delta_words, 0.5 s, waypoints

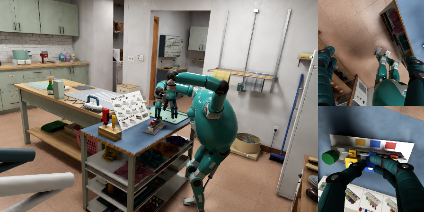R 39 643 1779, 3 99 13, -24 14 -96, 8, tips 0 -17 148, 12 6 144, -12 12 146. L 97 441 1312, 0 100 0, -39 -1 92, 126, tips 0 75 145, 12 -74 147, -12 -74 147. Base. Camera 1597, 2 29 96, 100 -7 0

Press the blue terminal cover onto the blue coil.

R right 1 down 12 away 1 cw 1 close 8t500509497i500496498m500486494 L right 0
